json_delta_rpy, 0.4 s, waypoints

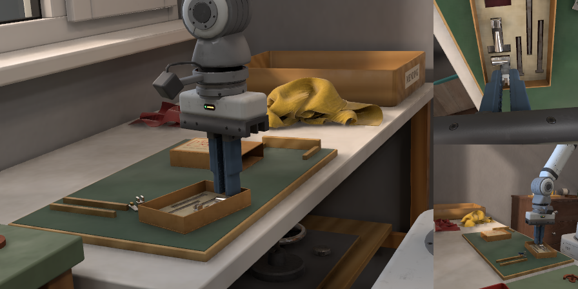R 398 -5 41, 0 0 -100, 97 -25 0, 8. Camera -14 791 321, 46 -86 -25, -89 -46 -6

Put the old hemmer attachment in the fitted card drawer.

{"arm": {"position": {"x": 0.0, "y": 0.0, "z": -3.3}, "grip": 0.07}}
